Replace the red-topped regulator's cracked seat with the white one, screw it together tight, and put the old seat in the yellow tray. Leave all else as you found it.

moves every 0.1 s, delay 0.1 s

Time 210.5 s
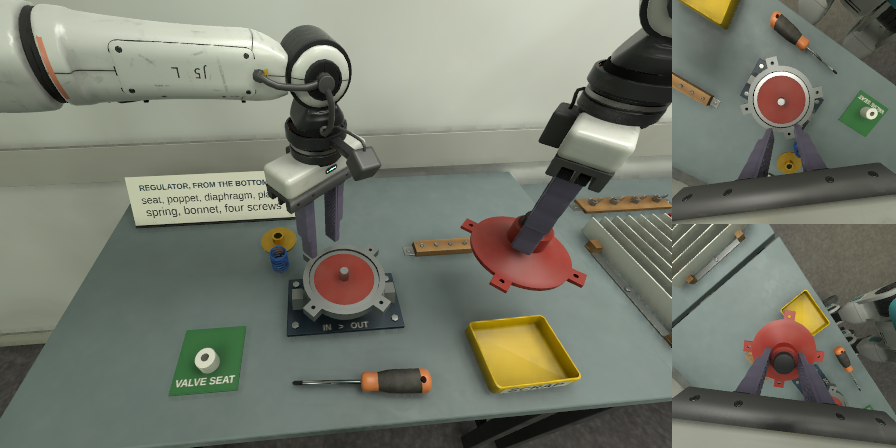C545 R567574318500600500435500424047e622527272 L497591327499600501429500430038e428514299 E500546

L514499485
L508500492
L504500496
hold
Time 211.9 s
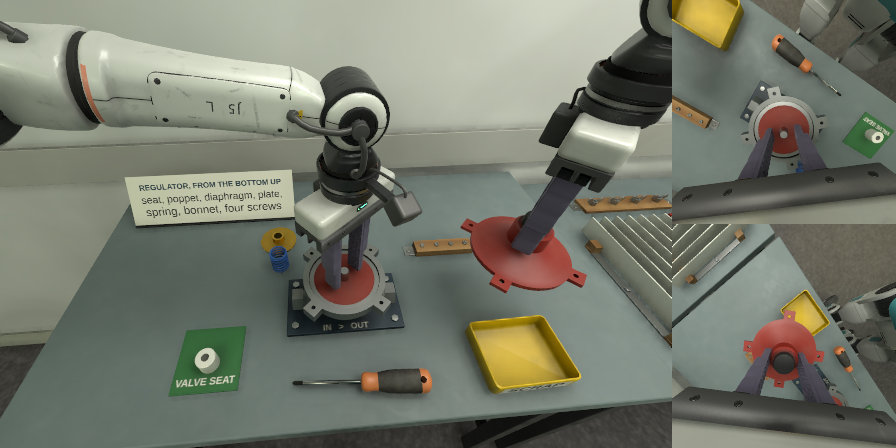C546 R567574318500600500435500424047e622527272 L504598318500600500429500430038e433517300 E500546

hold
L500500500
hold
hold
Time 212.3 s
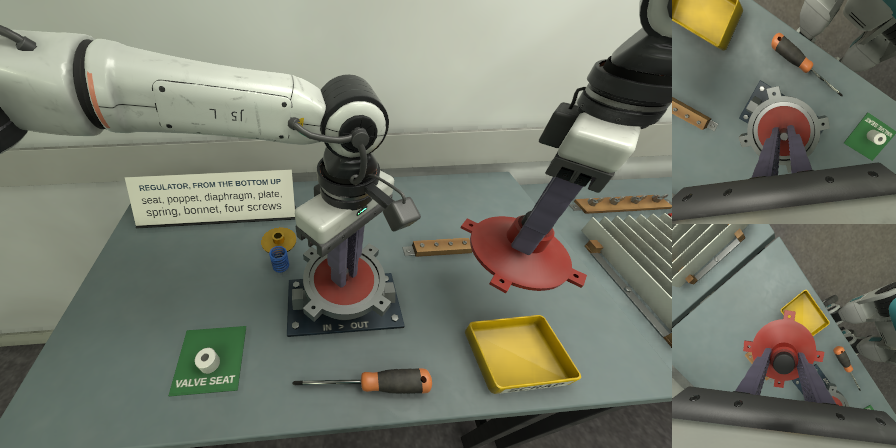C546 R567574318500600500435500424047e622527272 L504599318500600500429500430015e433517301 E500546

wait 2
L500493500
L499487500
L491486503
L481489508
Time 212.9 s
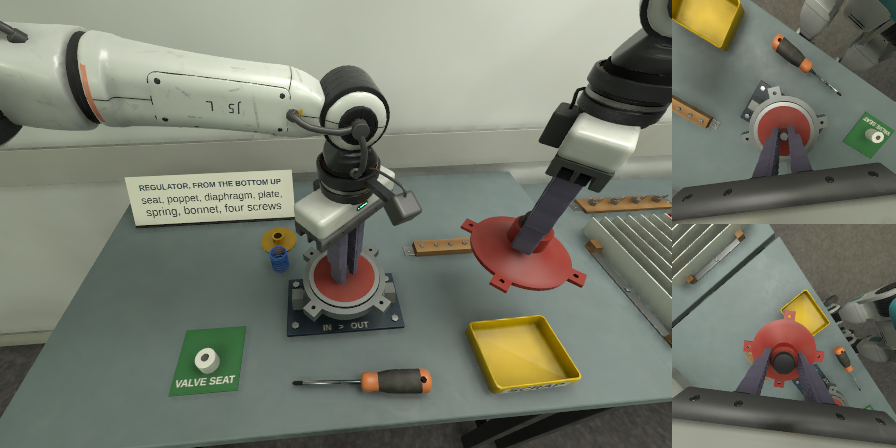C546 R567574318500600500435500424047e622527272 L504596318500600500429500430015e432516300 E500546

L469493514
L460497517e469498493
L456499518e467499491
L455499519e468502490
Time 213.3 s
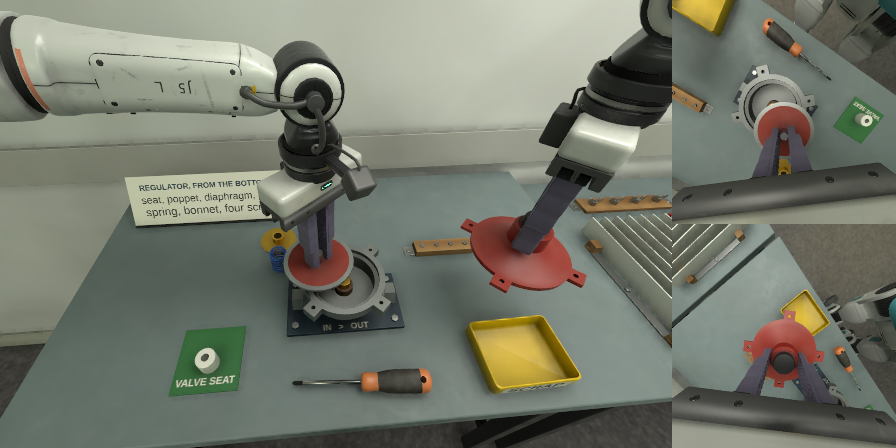C546 R567574318500600500435500424047e623527272 L489593325500600500429500430015e418515297 E500546

L454500520e470505490
L454501520e472504489
L455505519e475505489
L456508519e478507490
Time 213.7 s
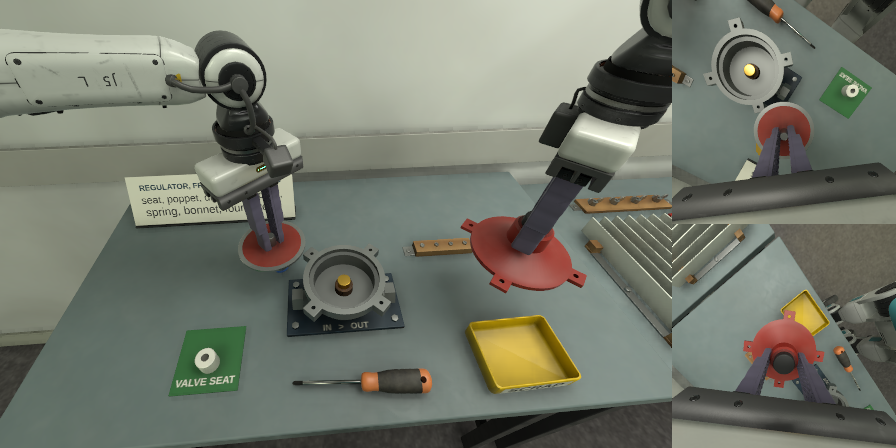C546 R567574318500600500435500424047e623527272 L471593332500600500429500430015e408516293 E500546

L457514519e480510491
L460521518e483514493
L467531514e488517496
L475538511e493516498
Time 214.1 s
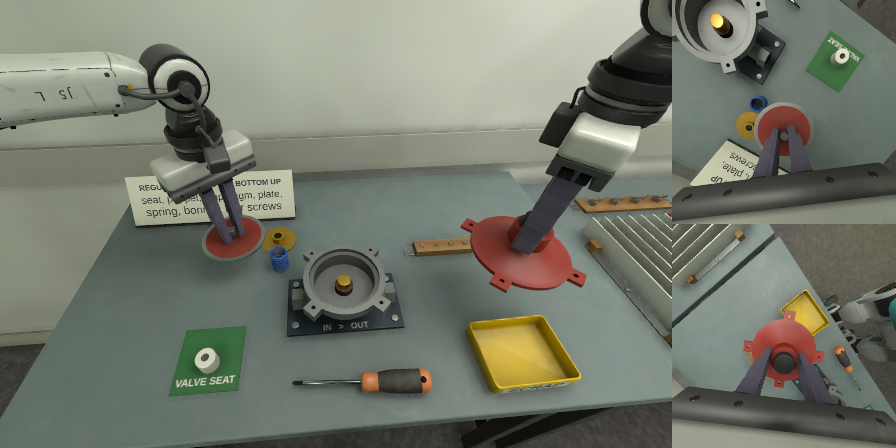C546 R567574318500600500435500424047e623527272 L453599341500600500429500430015e399521289 E500546

L485537507
L493531503
L497522501
L499514500500500500524
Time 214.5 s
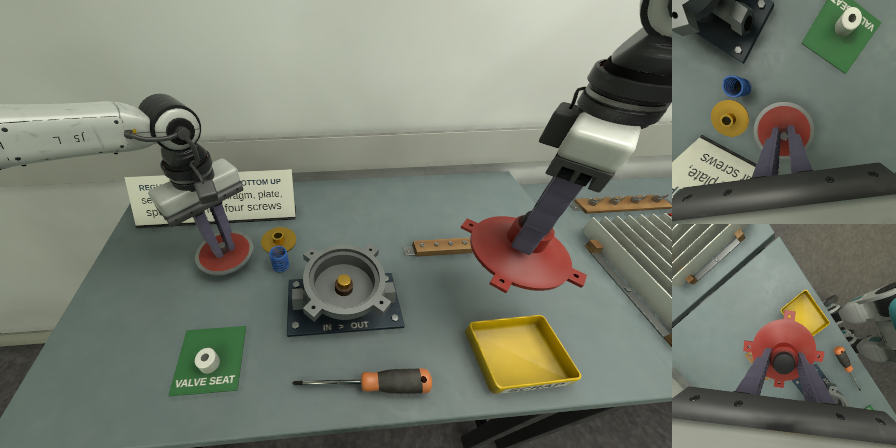C546 R567574318500600500435500424047e622527272 L445615344500600500429500430015e397528289 E500546

L500507500
hold
hold
hold
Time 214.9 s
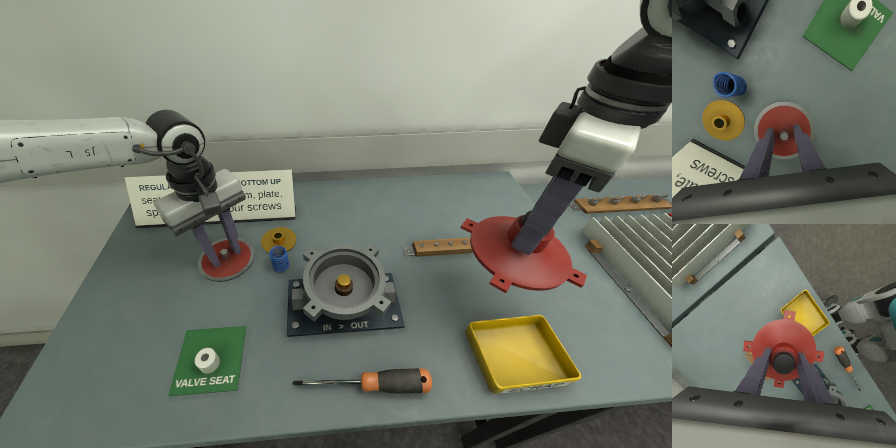C546 R567574318500600500435500424047e622527272 L445619344500600500429500430039e398530290 E500546

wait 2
L500490500
L501479499
L504468498
L510462496
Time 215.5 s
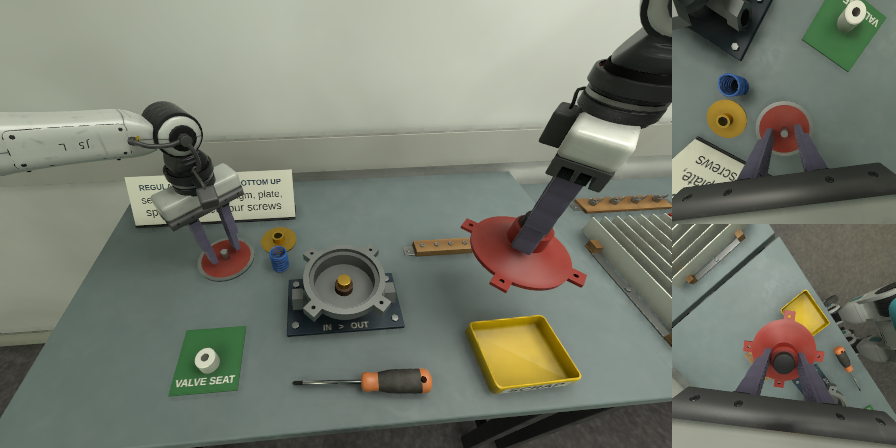C546 R567574318500600500435500424047e622527272 L445615344500600500429500430039e397528289 E500546

L520463491
L531469487500500500503
L538478483
L543485481e520487509
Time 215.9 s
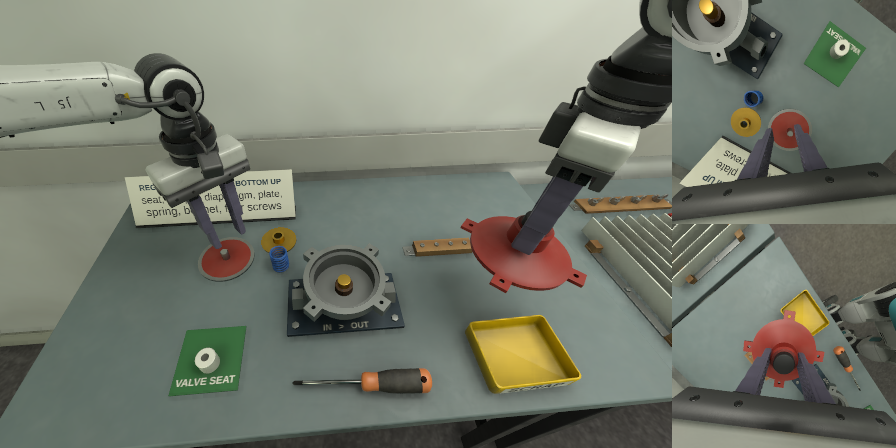C545 R567574318500600500435500424047e622527272 L453599341500600500429500430039e399521290 E500546

L545491481e524490511
L546496480e526492511
L546499480
L546499481
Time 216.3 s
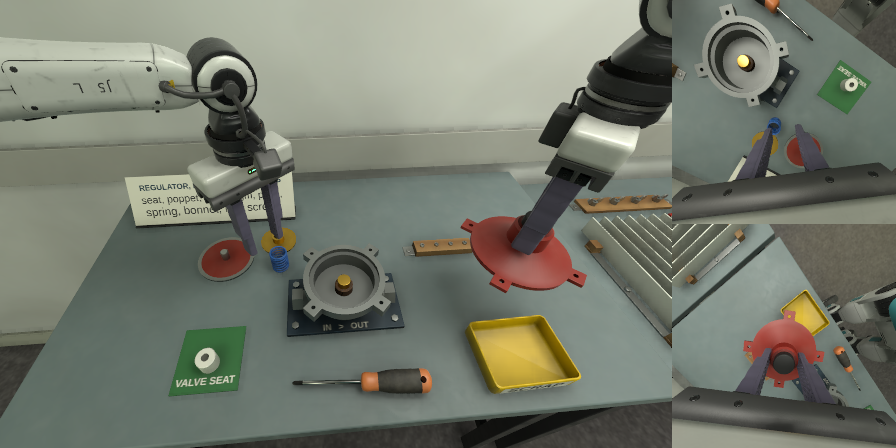C546 R567574318500600500435500424047e622527272 L473595332499600500429500430042e409516294 E500546

L546500480
L545500480
L540501482
L534501485
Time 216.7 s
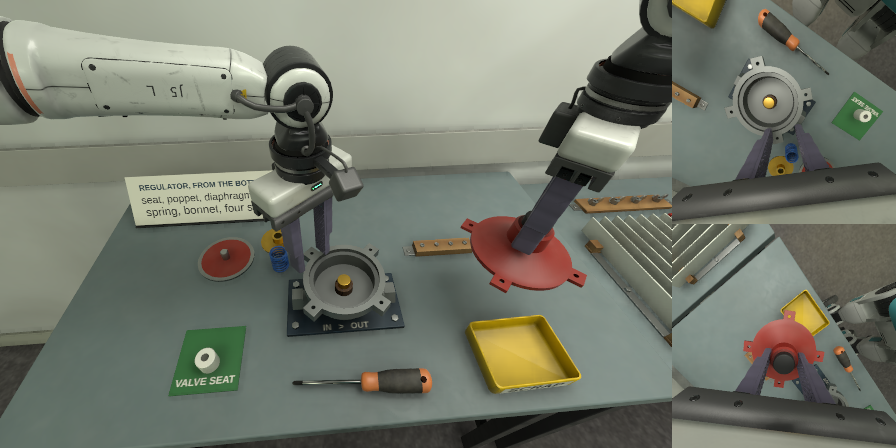C546 R567574318500600500435500424047e622527272 L493594323499600500429500430042e423515299 E500546

L523502490
L512504495
L505504498
L501503500
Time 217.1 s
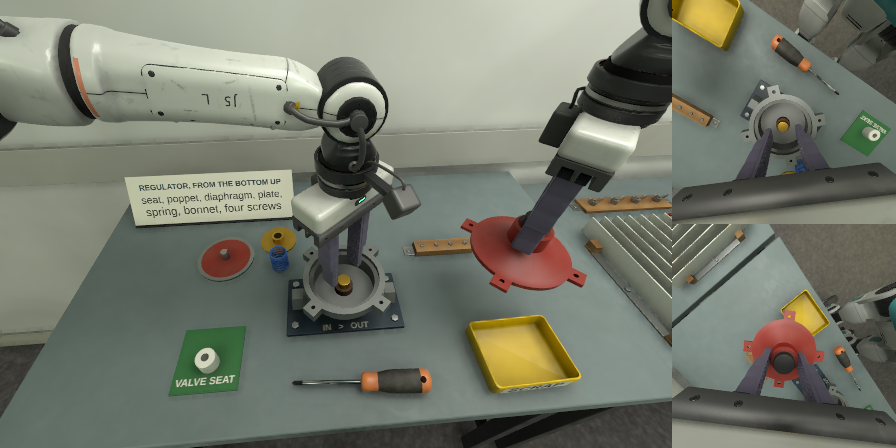C545 R567574318500600500435500424047e622527272 L504596318499600500429500430042e432516300 E500546

L500502500
hold
hold
hold
hold
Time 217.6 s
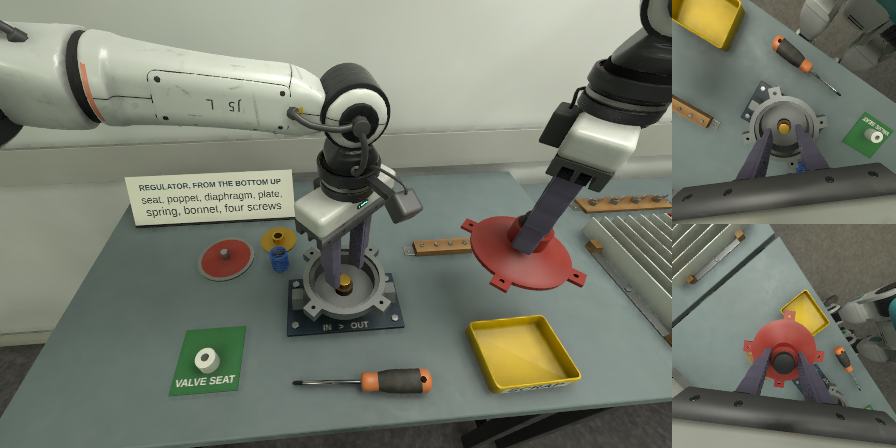C546 R567574318500600500435500424047e622527272 L504596318500600500429500430042e432516300 E500546

L500508500
L500515500
L500516500
L500513500500500500460e501504501
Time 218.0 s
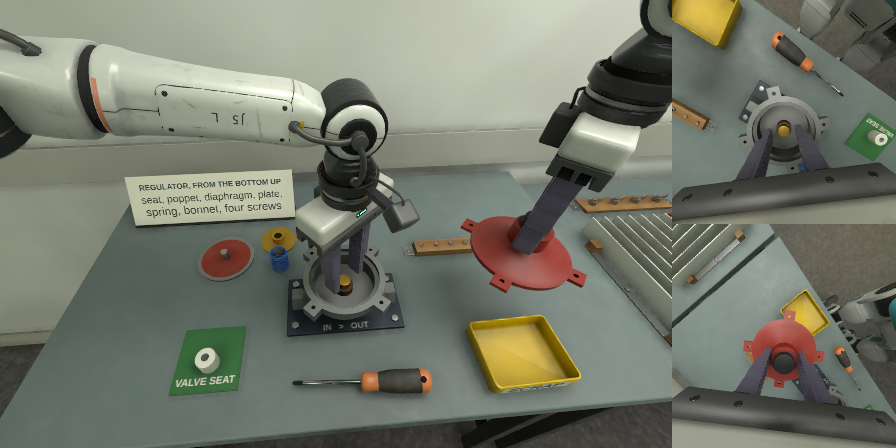C546 R567574318500600500435500424047e622527272 L504601318500600500429500430042e433518301 E500546

L500508499500500500460e500500500
L500503500500500500460
hold
hold
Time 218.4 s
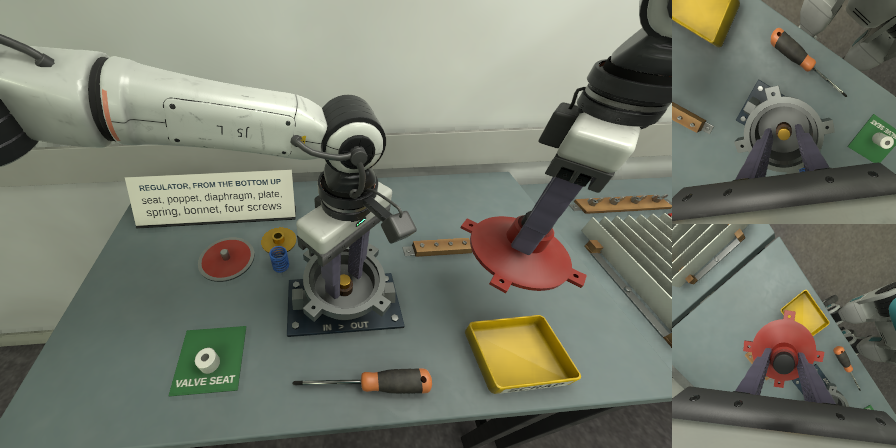C546 R567574318500600500435500424047e622527272 L504604318500600500429500430023e433519301 E500546

L500500500500500500477
hold
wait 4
L500492499
L500483499
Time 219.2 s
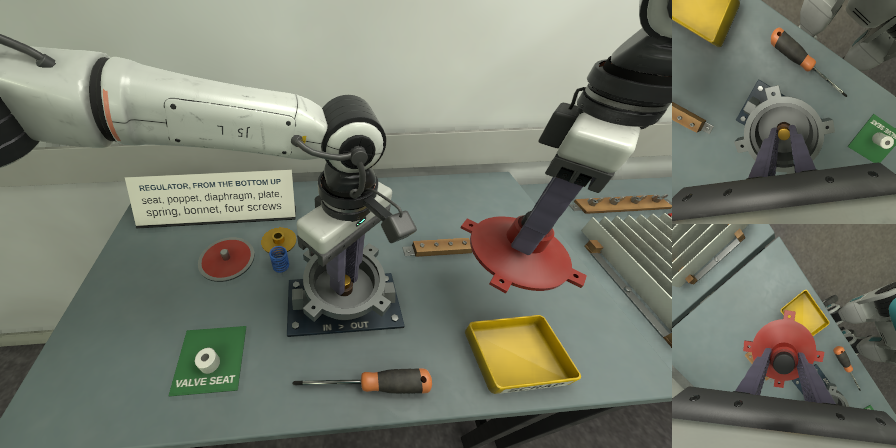C546 R567574318500600500435500424047e622527272 L504603318500600500429500430021e433519301 E500546

L500475500
L499471500
L494476501
L487486502
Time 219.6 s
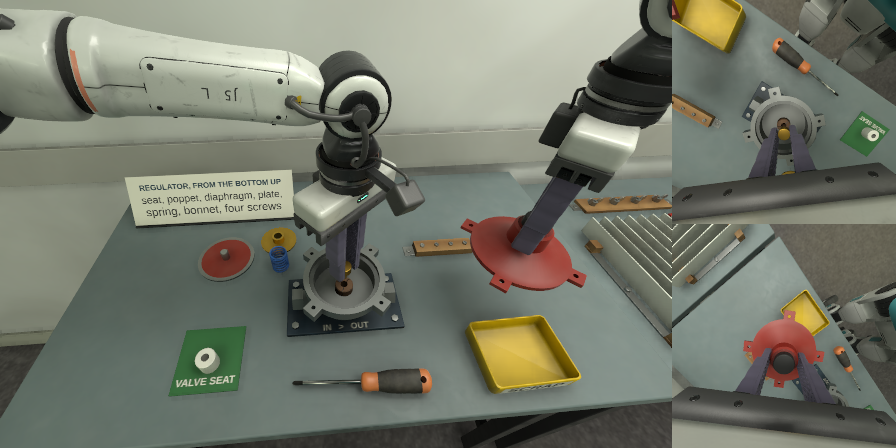C545 R567574318500600500435500424047e622527272 L503592318500600500429500430021e431513300 E500546

L475493503
L463497505
L454499506
L450500506500500500500e458500486
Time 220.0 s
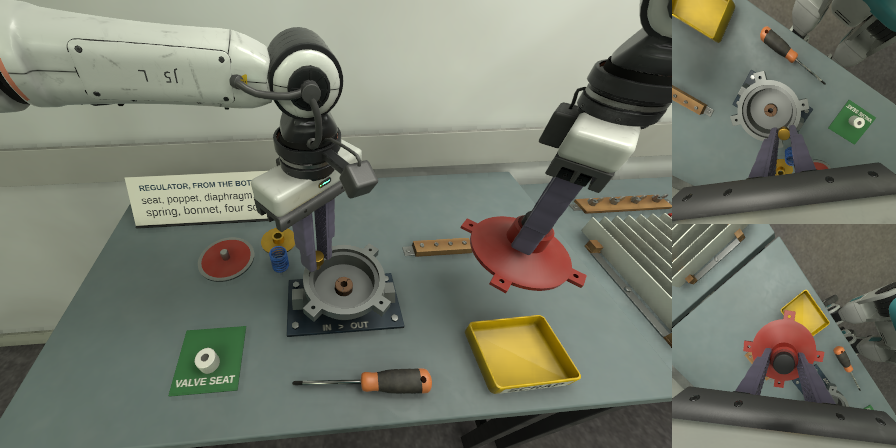C546 R567574318500600500435500424047e622527272 L491590320500600500429500430021e422513298 E500546

L450502506e458501483
L450505506e462505483
L452512506e467509484
L456521505e471512485
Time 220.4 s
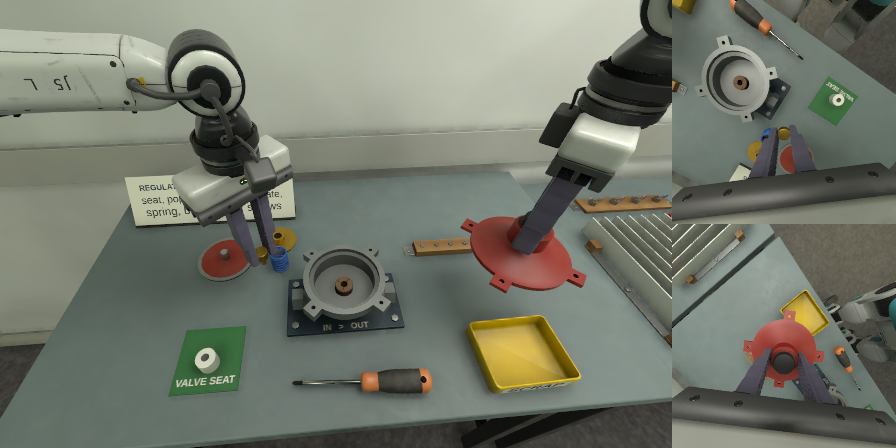C546 R567574318500600500435500424047e622527272 L469591323501600500429501430021e404514291 E500546

L465532505
L473539504
L484539502
L492534501
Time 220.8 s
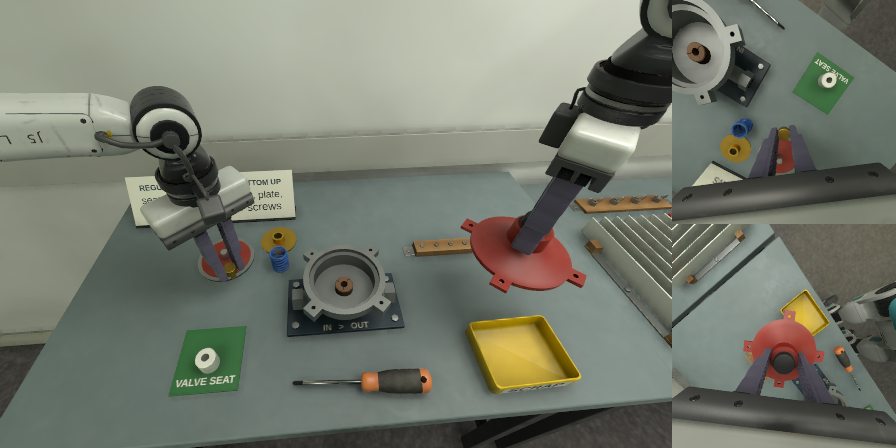C546 R567574318500600500435500424047e623527272 L455606325500600500429500430021e393521286 E500546

L497524500
L499515500500500500520
L501507500
hold
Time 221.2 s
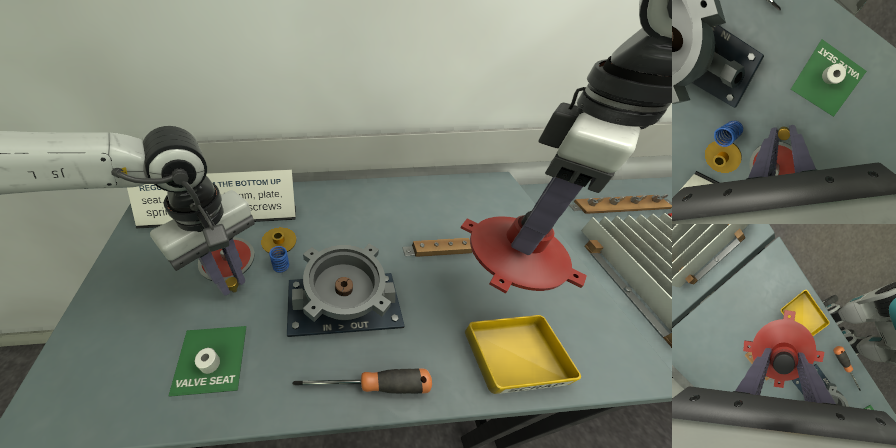C546 R567574318500600500435500424047e622527272 L453616325500600500429500430021e393527286 E500546

hold
hold
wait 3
L500489500
L501478500
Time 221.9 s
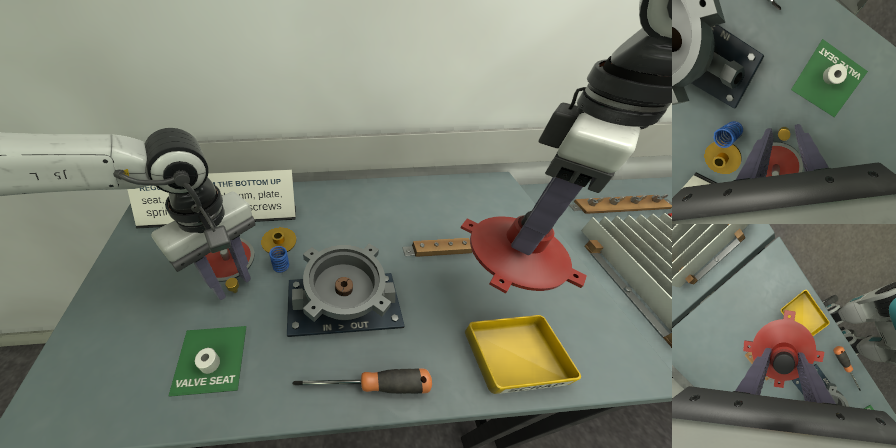C546 R567574318500600500435500424047e622527272 L454616325500600500429500430041e393527286 E500546

L508467499e503482499
L517462497500500500508
L530466496
L541475495
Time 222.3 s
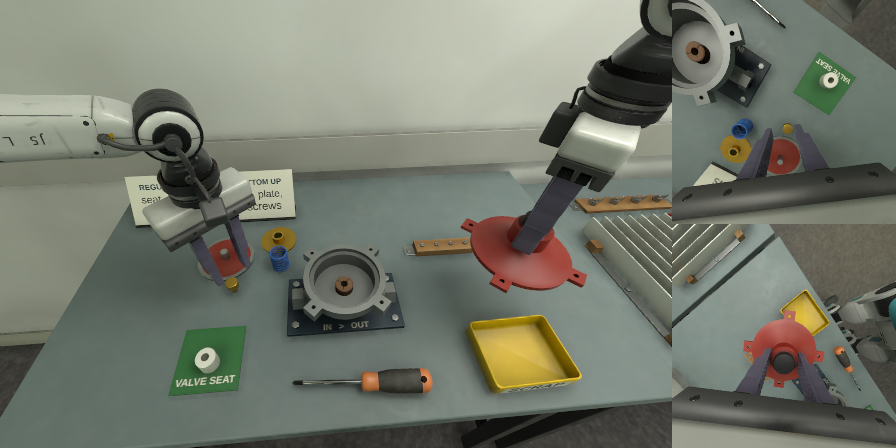C546 R567574318500600500435500424047e622527272 L457602324500600500429500430041e394520286 E500546

L548485494
L552492493
L554497493e543494518
L553499493e544494515
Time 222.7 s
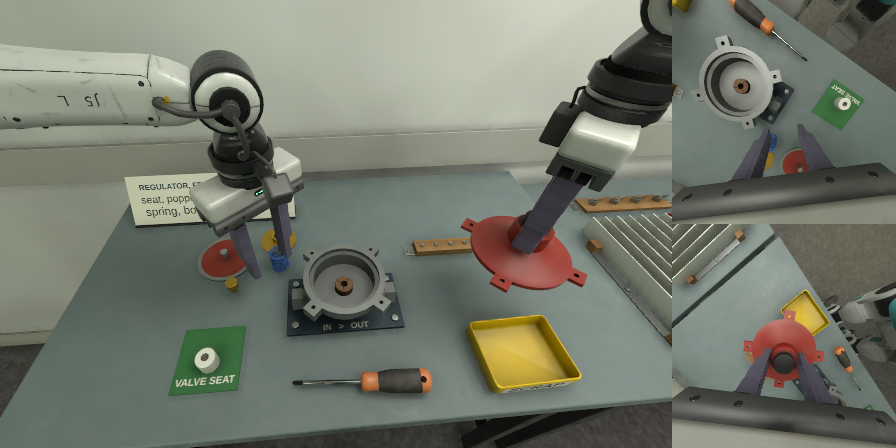C546 R567574318500600500435500424047e622527272 L478595322500600500429500430049e409516294 E500546

L549500494
L544501494
L531503496
L518504498
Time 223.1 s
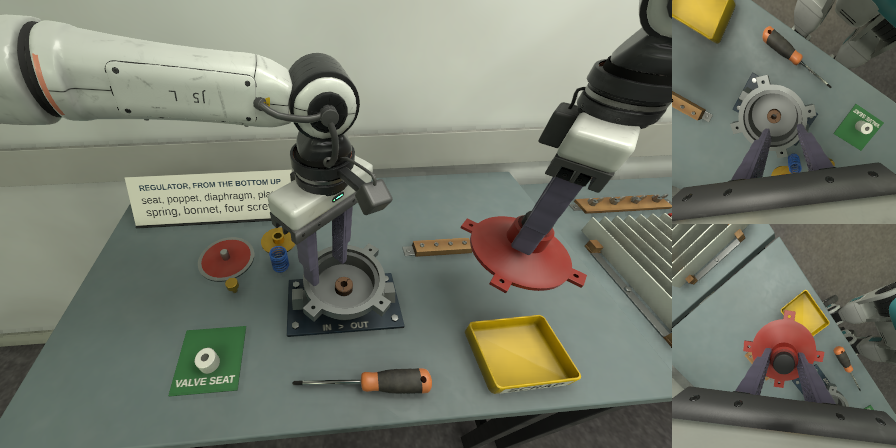C546 R567574318500600500435500424047e622527272 L499595319499600500429499430049e428515300 E500546

L508504500
L502503500
hold
L499501500
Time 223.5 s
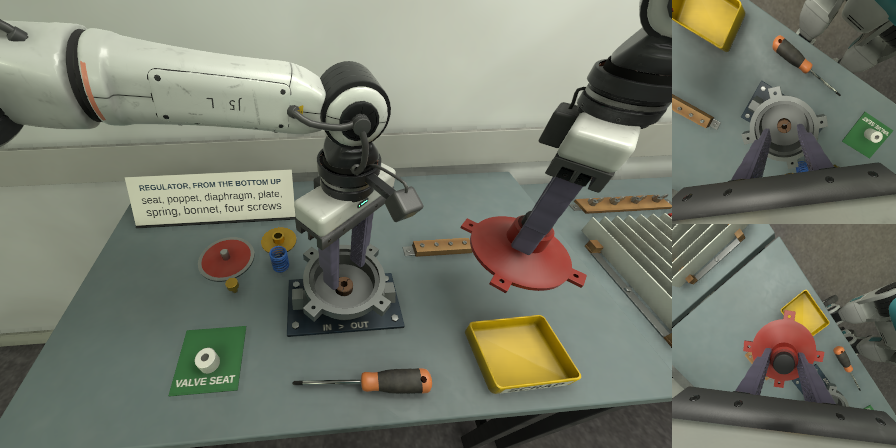C546 R567574318500600500435500424047e622527272 L504596318500600500429500430049e433516300 E500546

hold
hold
hold
L500506499
L500512499
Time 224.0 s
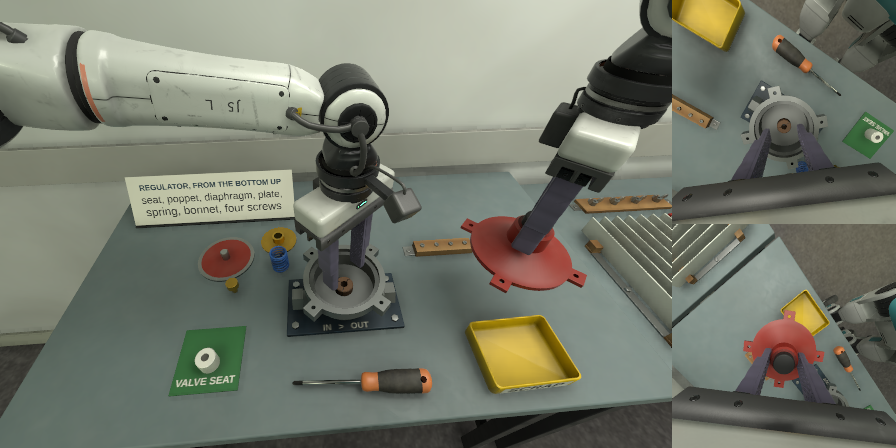C546 R567574318500600500435500424047e622527272 L504597318500600500429500430049e432516300 E500546

L500517499
L501520500
L500517500
L500511500501500500460
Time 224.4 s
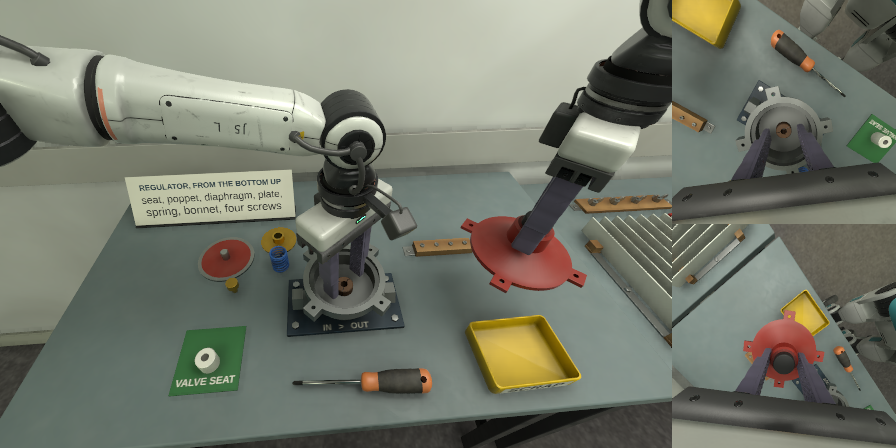C546 R567574318500600500435500424047e622527272 L504604318500600500429500430049e433520301 E500546

L500506500500500500460
L500503500500500500460
hold
L500500500500500500471
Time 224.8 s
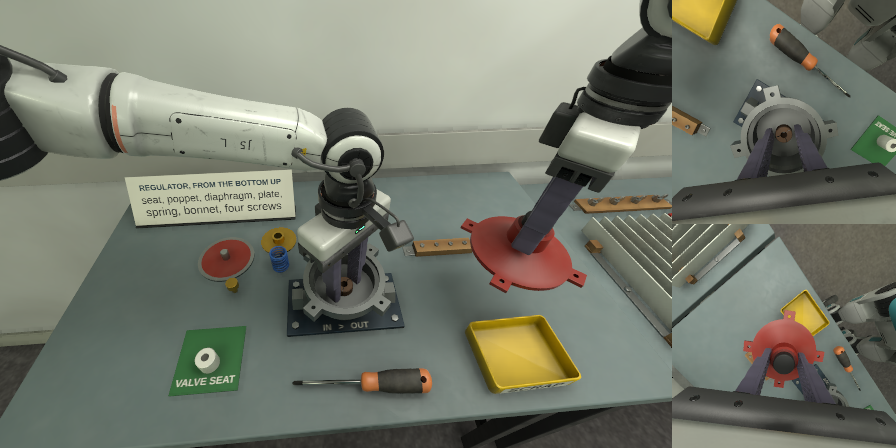C546 R567574318500600500435500424047e622527272 L504607318500600500429500430029e433522302 E500546

hold
hold
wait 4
L500492500
L500482500
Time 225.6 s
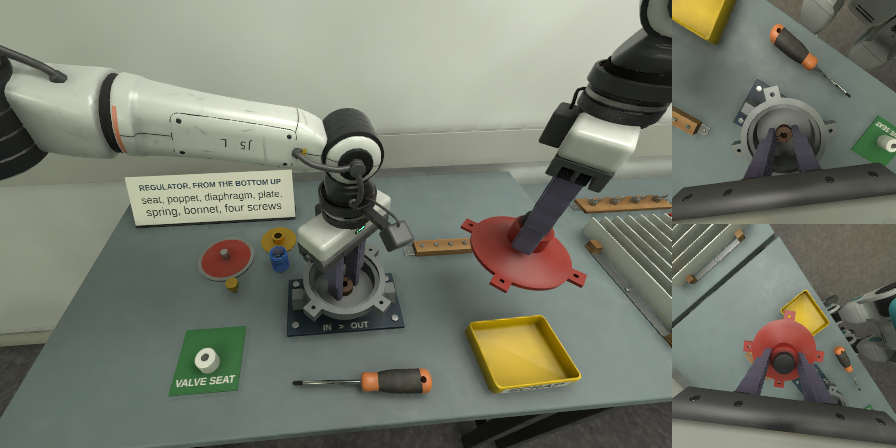C546 R567574318500600500435500424047e622527272 L504607318500600500429500430029e433522302 E500546

L500472499
L499467499
L496473500
L491483501
